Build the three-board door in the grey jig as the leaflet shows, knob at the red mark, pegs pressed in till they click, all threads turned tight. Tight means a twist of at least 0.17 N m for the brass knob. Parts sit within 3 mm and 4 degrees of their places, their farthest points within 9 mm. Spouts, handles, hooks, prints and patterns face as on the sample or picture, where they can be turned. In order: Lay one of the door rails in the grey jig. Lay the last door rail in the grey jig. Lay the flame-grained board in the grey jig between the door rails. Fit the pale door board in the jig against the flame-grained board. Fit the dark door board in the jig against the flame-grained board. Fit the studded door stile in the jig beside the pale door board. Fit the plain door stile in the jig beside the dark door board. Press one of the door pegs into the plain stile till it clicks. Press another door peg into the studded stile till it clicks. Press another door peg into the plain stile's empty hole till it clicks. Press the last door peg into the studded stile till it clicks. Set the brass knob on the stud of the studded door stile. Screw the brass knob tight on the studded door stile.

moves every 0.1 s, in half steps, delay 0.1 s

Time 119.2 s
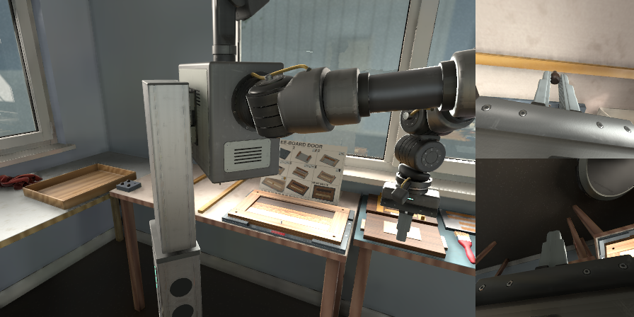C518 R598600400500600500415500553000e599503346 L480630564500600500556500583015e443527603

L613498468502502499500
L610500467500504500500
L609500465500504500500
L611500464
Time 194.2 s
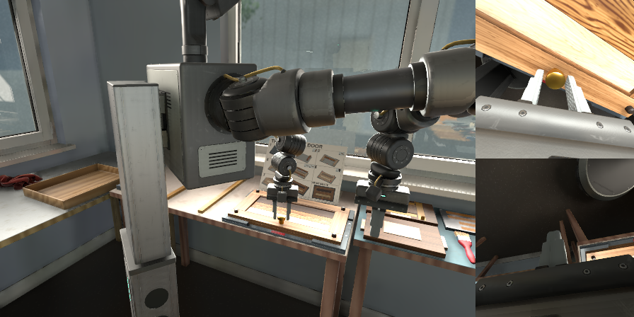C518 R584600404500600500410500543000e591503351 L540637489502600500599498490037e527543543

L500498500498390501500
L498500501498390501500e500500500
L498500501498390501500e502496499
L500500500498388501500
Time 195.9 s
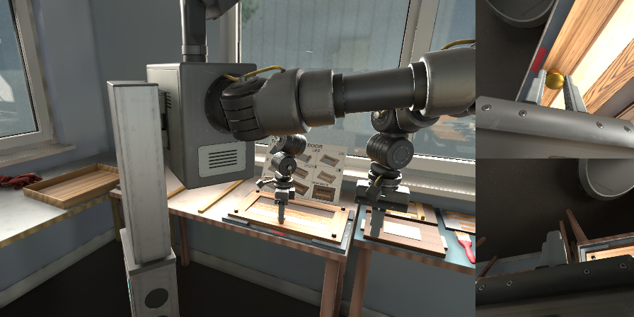C518 R584600404500600500410500543000e591503351 L540637489501600500523500597030e526545544

L500500500502598499500
L499500498502610499500
L499500498502610499500e511474491
L499500498502610499500
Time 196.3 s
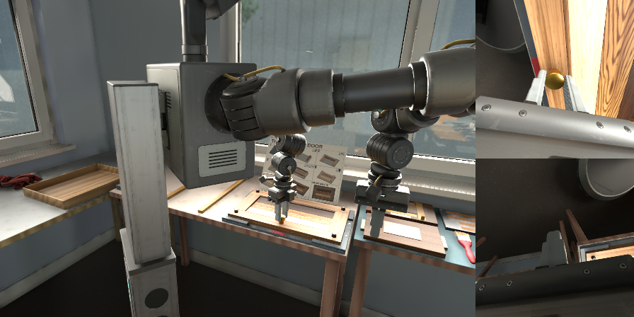C518 R584600405500600500410500543000e591503351 L540637489501600499581500559029e528541543

L499500498502610499500
L499500498503612498500
L499498498503612498500e512476484
L499498498501610497500
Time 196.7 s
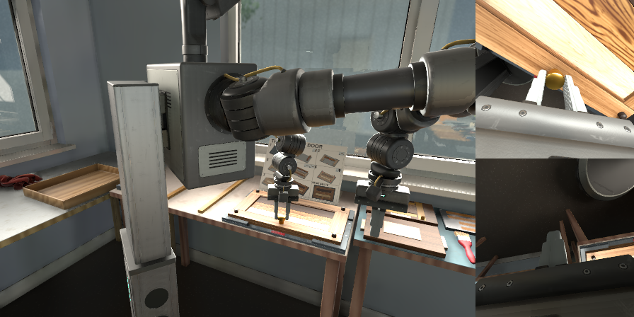C518 R584600405500600500410500543000e591503351 L540637489501600500598499481030e530536541

L499498498501610497500e509474488
L499498498501612497500
L497498499501612497500
L497498499500612500500e508474486
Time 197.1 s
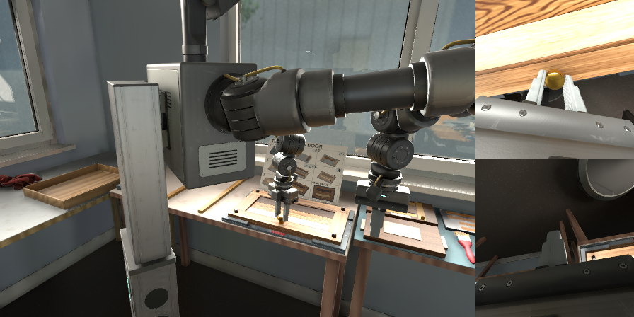C518 R584600404500600500410500543000e591503351 L540637489501600500552499415029e532531538

L497498499500612500500e503490494
L497498499502612499500
L497498499502612499500e499500503
L497498499502612499500e500500500
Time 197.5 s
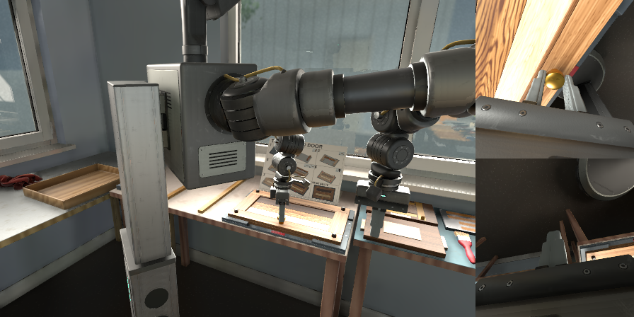C518 R584600404500600500410500543000e591503351 L540637489501600499473500404029e533528536

L498498501502610499500e501498497
L498498501503610498500e499502503
L498498501503610498500
L498498501503612498500e501502497
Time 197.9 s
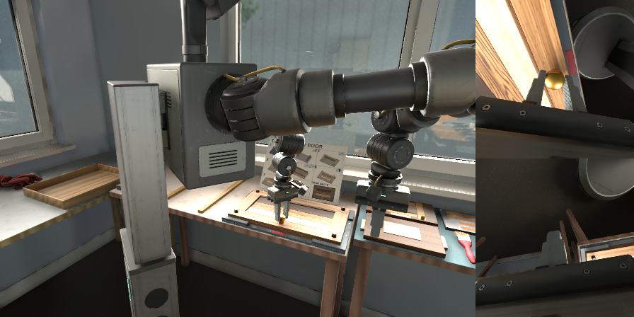C518 R584600404500600500410500543000e591503351 L540637489501600499411500454029e533529537

L498498501503612498500
L499498503502612496500e500500500
L499498503502612496500e499500503
L499498503501610497500
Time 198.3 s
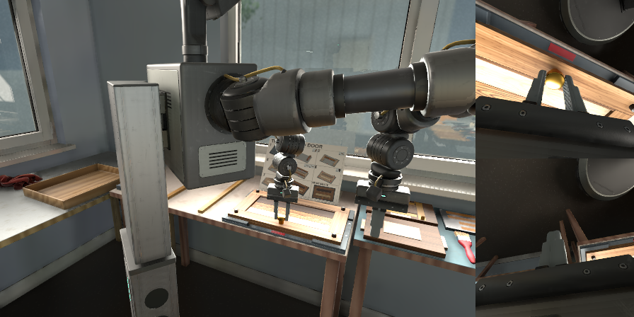C518 R584601404500600500410500543000e591503351 L539637489500600500406500535029e533528536

L501498502501592497500
L499498498501552497500
hold
L496498498
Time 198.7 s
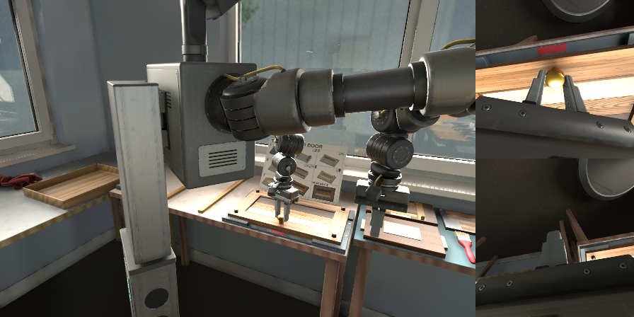C518 R584600405500600500410500543000e591503351 L540637489502600500435501576030e534527534

hold
R498498501500500500525 L497498499498502501516
hold
R499500498
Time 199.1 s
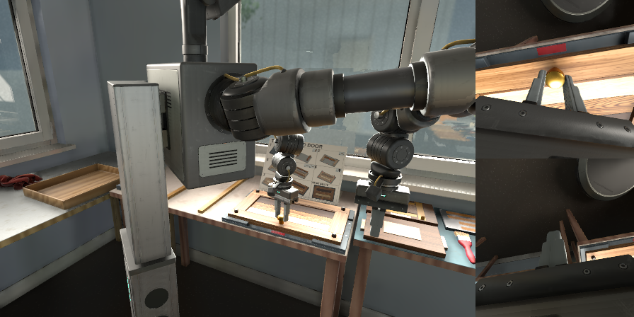C518 R584600405500600500410500543000e591503351 L540637489502600500435501576034e534526535

hold
R500500500
L500500500
L500484500
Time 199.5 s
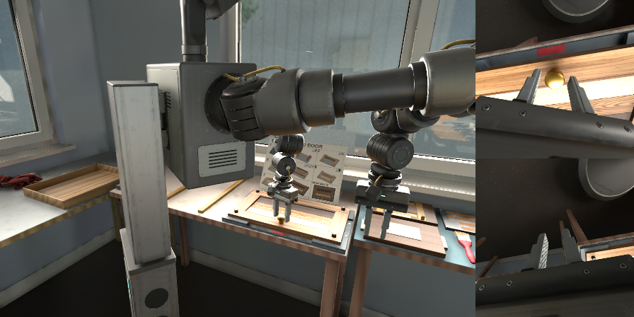C518 R584600404500600500410500543025e591503351 L540637489501600499436501577046e534526535

L499450503
L497422515
L495410535
L492418558
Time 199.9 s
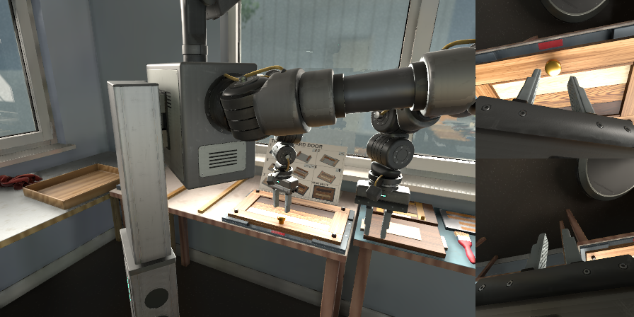C518 R584600404500600500410500543025e591503351 L539625491502600500436501577046e533518537

L489438569
L493460560
L496482530
hold
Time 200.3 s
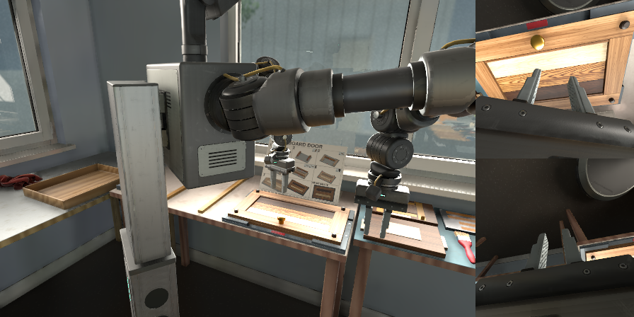C518 R584600405500600500410500543025e591503351 L538613504502600499436502577046e526505549

L501500497
hold
hold
hold
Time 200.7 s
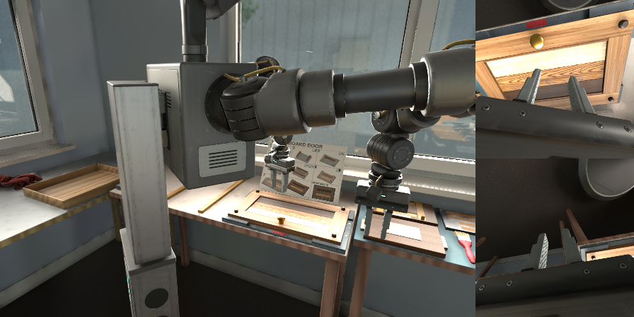C518 R584600404500600500410500543025e591503351 L538613504501600500436501577046e525505550

L499504503
R498500501
hold
L500500500
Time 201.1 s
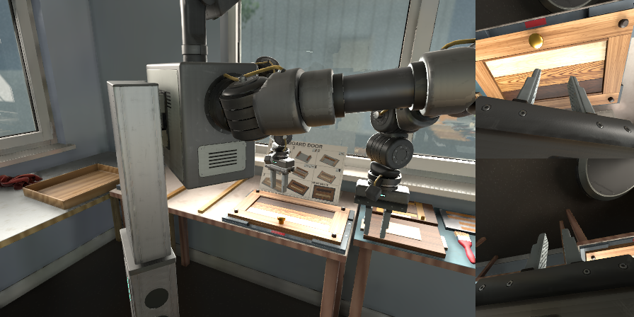C518 R584600405500600500410500543025e591503351 L538614504501600500436501577046e525505550

hold
hold
hold
hold
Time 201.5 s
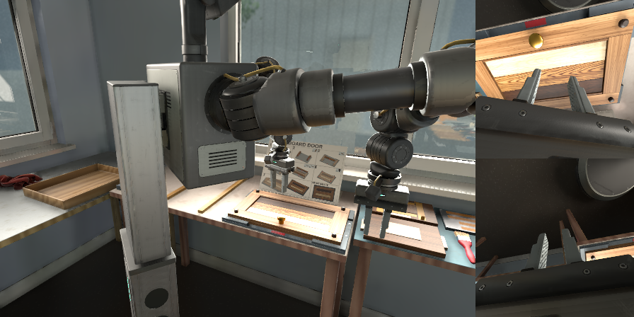C518 R584600405500600500410500543025e591503351 L538614504501600499436501577046e525505550

hold
hold
hold
hold
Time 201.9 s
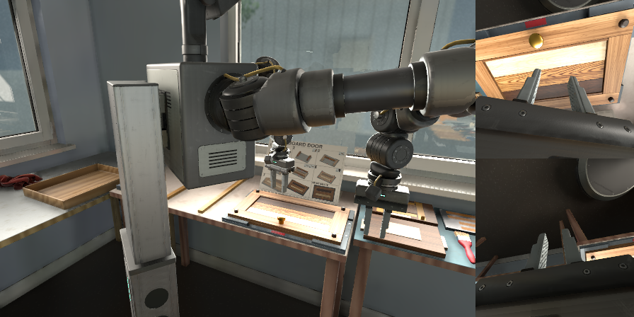C518 R584600405500600500410500543025e591503351 L538614504501600500436501577046e525505550

done
